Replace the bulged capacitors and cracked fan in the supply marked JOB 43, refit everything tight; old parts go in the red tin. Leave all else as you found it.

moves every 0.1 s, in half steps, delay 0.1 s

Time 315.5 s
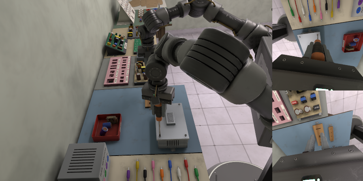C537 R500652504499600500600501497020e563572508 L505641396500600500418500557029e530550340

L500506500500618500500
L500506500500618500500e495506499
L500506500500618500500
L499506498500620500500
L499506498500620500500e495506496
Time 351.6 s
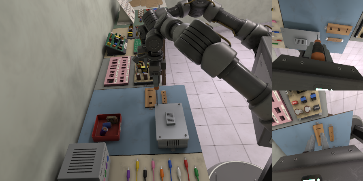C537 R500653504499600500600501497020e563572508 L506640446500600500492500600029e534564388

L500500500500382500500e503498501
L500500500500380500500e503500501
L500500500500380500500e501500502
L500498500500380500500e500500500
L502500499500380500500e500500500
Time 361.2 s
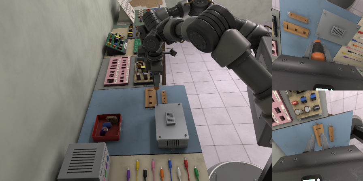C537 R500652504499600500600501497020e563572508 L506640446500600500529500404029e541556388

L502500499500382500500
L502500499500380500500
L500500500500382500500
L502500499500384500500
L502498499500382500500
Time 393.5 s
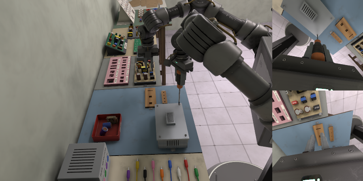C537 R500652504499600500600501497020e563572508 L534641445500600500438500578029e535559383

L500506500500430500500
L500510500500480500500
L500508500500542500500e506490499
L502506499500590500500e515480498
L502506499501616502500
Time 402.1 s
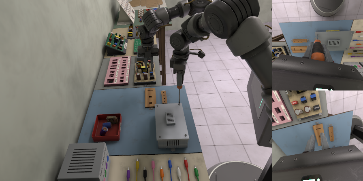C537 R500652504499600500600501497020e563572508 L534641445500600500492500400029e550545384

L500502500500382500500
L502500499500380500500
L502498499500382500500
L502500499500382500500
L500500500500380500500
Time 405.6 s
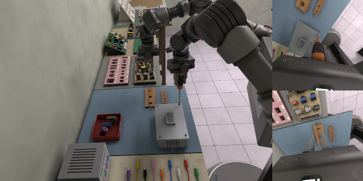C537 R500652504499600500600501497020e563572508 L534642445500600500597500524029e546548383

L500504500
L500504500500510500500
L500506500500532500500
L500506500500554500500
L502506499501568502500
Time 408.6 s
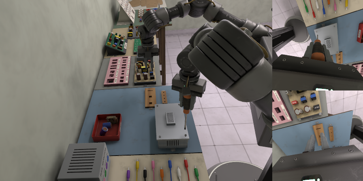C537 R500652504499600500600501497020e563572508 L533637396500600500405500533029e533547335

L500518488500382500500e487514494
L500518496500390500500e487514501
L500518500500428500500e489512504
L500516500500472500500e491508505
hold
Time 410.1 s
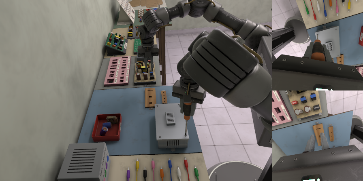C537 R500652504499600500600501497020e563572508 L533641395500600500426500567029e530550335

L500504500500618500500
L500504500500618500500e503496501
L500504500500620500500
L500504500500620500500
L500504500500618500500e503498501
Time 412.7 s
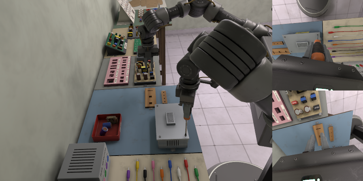C537 R500653504499600500600501497020e563572508 L532641395500600500468500405029e534546336

L502494499500410500500e502500496
L502498499500386500500
L500500500500380500500
L500500500500380500500e497502499
L500500500500382500500
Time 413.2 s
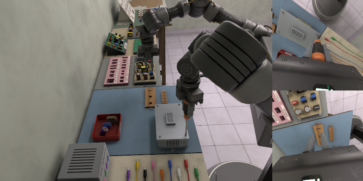C537 R500652504499600500600501497020e563572508 L533640395500600500551500414029e533547335

L503498501500382500500
L503500501500382500500e497502499
L500500500500382500500
L500500500500380500500
L501500502500382500500e498502501
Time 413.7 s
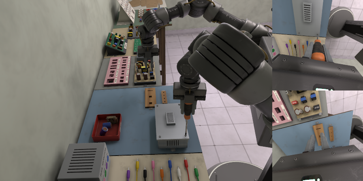C537 R500652504499600500600501497020e563572508 L533640395500600500600500504029e532548335

L501500502500382500500
L500500500500380500500
L500500500500380500500e498502501
L500500500500378500500
L501498502500380500500
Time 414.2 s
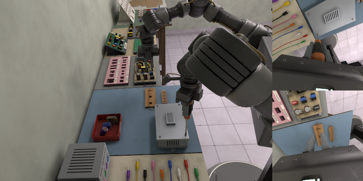C537 R500652504499600500600501497020e563572508 L533640395500600500544500590029e532548335

L500500500500380500500e498502501
L500500500500382500500
L500500500500380500500
L500500500499380498500e497502502
L499500498499380498500
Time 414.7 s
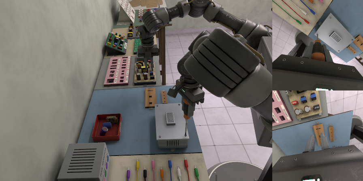C537 R500652504499600500600501497020e563572508 L533640395500600501451499587029e531549335

L499500498500390500500
L500506500500428500500
L500510500500480500500
L500508500500544500500e502498503
L500506500500592500500e505496504
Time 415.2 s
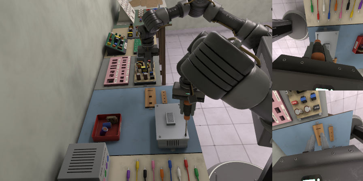C537 R500652504499600500600501497020e563572508 L533641395500600500406500534029e530550335

L501506502500616500500
L500506500500620500500
L500506500500622500500e502500499
L502506499502620499500
L502506499500622500500e503498501
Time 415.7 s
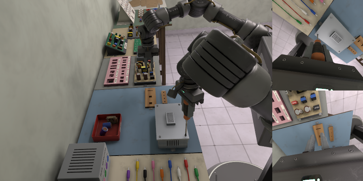C537 R500653504499600500600501497020e563572508 L533641395500600500481500598029e531550335

L502506499500622500500
L500506500500622500500e500498500
L499506498502622499500
L499506498502622499500e502498499
L500506500500622500500
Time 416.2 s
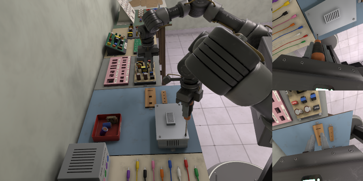C537 R500652504499600500600501497020e563572508 L533641395500600500577500564029e531549335

L500506500500622500500
L500506500500622500500e500500500
L499506498502624499500
L499506498502622499500
L499506498500620500500e501498502
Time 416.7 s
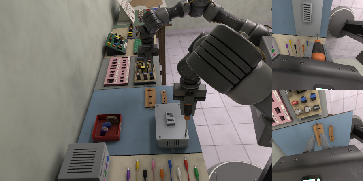C537 R500652504499600500600501497020e563572508 L533641395500600500592500462029e532548335

L500506500500622500500
L500506500500624500500
L500506500500624500500e503498505
L498506501499620498500
L498506501500614500500
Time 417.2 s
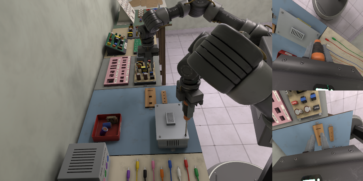C537 R500652504499600500600501497020e563572508 L533641395500600500510500401029e533547336

L500506500500576500500
hold
hold
hold
L499498498
L499492498500494500500
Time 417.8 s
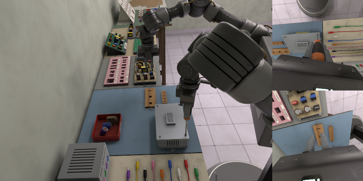C537 R500652504499600500600501497020e563572508 L533641395500600500467500405029e533547336

L500492500500454500500e508494498
L502494499500410500500e504496500
L502498499500388500500
L500498500500382500500
L500500500500380500500e497502499
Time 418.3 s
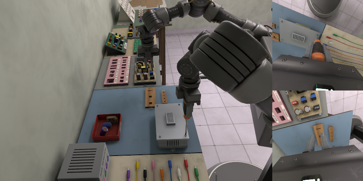C537 R500652504499600500600501497020e563572508 L533640395500600500531500405029e533547335

L501500502500382500500
L503500501500382500500e500502500
L503500501500380500500
L500500500500382500500
L500500500500380500500e497502499
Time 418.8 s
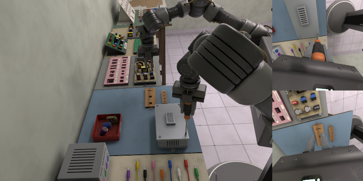C537 R500652504499600500600501497020e563572508 L533640395500600500598500482029e532548335

L500500500500380500500
L501498502501380502500
L501500502500382500500e498500501
L500500500500380500500
L500500500500382500500
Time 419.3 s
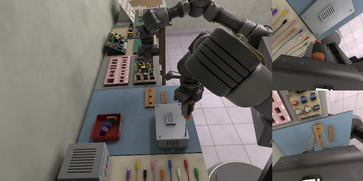C537 R500652504499600500600501497020e563572508 L533640395500600500562500579029e531549335

L500500500500382500500e498504501
L500500500500380500500
L500500500500382500500
L500500500500382500500e498502501
L500500500500380500500
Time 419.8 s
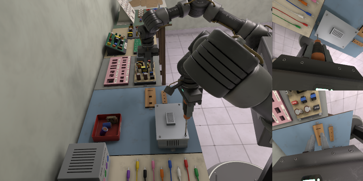C537 R500652504499600500600501497020e563572508 L533641395500600500460500592029e530550335

L500498500500382500500
L500500500500390500500e497502499
L500506500500428500500
L500510500500480500500
L500508500500544500500
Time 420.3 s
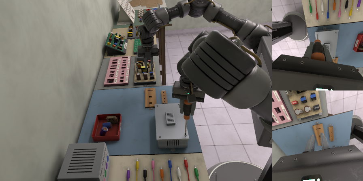C537 R500652504499600500600501497020e563572508 L533641395500600500405500531029e529551335

L500506500500592500500e500500500
L500506500500616500500
L500506500500620500500e503498501
L500506500500622500500
L500506500500622500500
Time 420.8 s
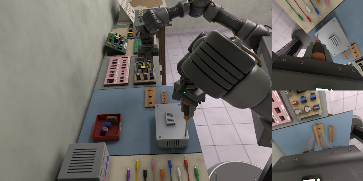C537 R500652504499600500600501497020e563572508 L533642395500600500461500592029e530550336

L500506500500620500500e500498500
L499506498502620499500
L499506498502622499500e502498499
L502506499500622500500
L502506499500622500500
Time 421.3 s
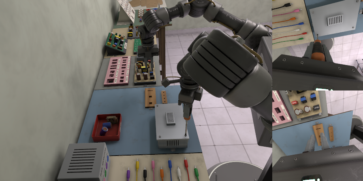C537 R500652504499600500600501497020e563572508 L533642395500600500563500578029e531549335

L500506500500622500500e500500500
L499506498502622499500
L499506498502622499500e502498499
L500506500500620500500
L500506500500622500500
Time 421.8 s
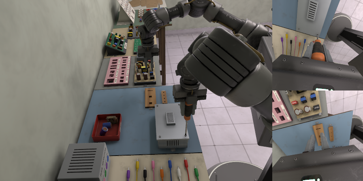C537 R500652504499600500600501497020e563572508 L533642395500600500598500482029e531548335

L500506500500622500500e501500502
L499506498499624498500
L499506498500622500500
L499506498500622500500e501500502
L498506501500622500500
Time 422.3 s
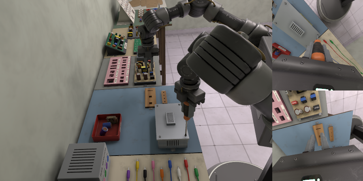C537 R500652504499600500600501497020e563572508 L533642395500600500530500405029e532548335

L498506501499612498500
L500506500500574500500e502498503
L500506500500532500500
hold
hold
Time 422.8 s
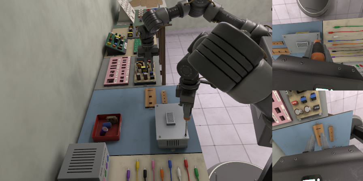C537 R500652504499600500600501497020e563572508 L533642395500600500466500406029e533547336

L499498498
L499492498500494500500
L500490500500454500500
L502494499500408500500
L502498499500384500500e499502498
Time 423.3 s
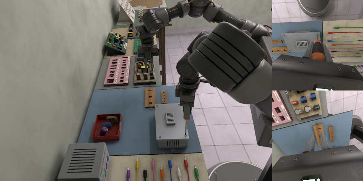C537 R500652504499600500600501497020e563572508 L532640395500600500488500401029e533547335

L502500499500382500500
L501500502500382500500
L503500501500382500500e497502499
L500500500500380500500
L500500500500380500500
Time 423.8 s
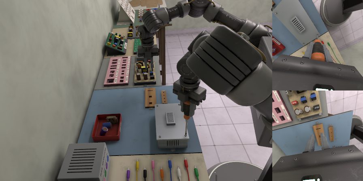C537 R500652504499600500600501497020e563572508 L533640395500600500582500442029e532548335

L500500500500382500500e497502499
L500500500500380500500
L503500501500380500500
L503500501500382500500e498502501
L500500500500382500500
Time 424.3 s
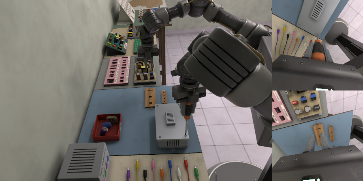C537 R500652504499600500600501497020e563572508 L533641395500600500594499535029e531549335

L500498500500382500500
L501500502500380500500e499502503
L500500500498382501500
L500500500498380501500
L500498500500378500500e497504499
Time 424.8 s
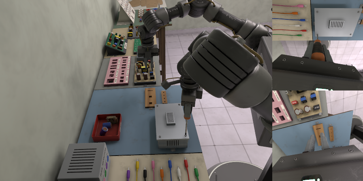C537 R500653504499600500600501497020e563572508 L533641395500600500503500600029e530550335

L498500501502382499500
L498500501500380500500e497502499
L500500500500380500500
L500500500500388500500e500500500
L500506500500430500500
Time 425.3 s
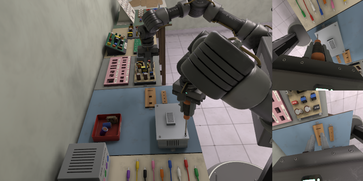C537 R500652504499600500600501497020e563572508 L533641395500600500419500559029e529551335

L500510500500480500500
L500508500500542500500
L500506500500590500500
L500506500500614500500e502498499
L500506500500620500500
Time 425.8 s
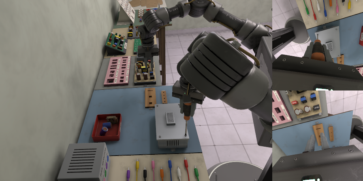C537 R500652504499600500600501497020e563572508 L533642395500600500426500567029e529551335

L500506500500622500500
L500506500502622499500e500498500
L500506500502622499500
L502506499502624499500
L502506499500622500500e502500499
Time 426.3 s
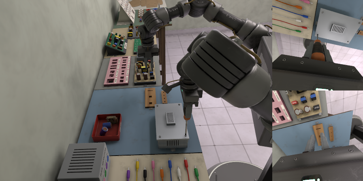C537 R500652504499600500600501497020e563572508 L533642395500600500524500597029e530550336

L502506499500622500500
L499506498502620499500
L499506498502622499500e501500497
L499506498502622499500
L500506500500620500500
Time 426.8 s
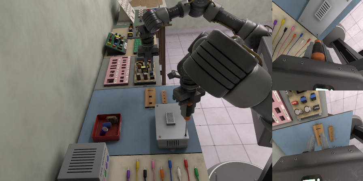C537 R500652504499600500600501497020e563572508 L533642395500600500597500525029e531549335

L500506500500622500500e502498503
L500506500500622500500
L500506500500622500500
L499506498500622500500e500500500
L499506498500620500500
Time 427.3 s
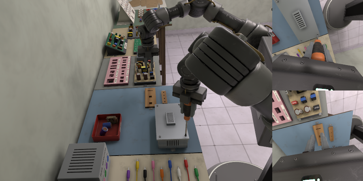C537 R500652504499600500600501497020e563572508 L533642395500600500567500426029e531549335

L499506498500620500500
L498506501500620500500e502498503
L498506501499612498500
L500506500500574500500
L500506500500532500500
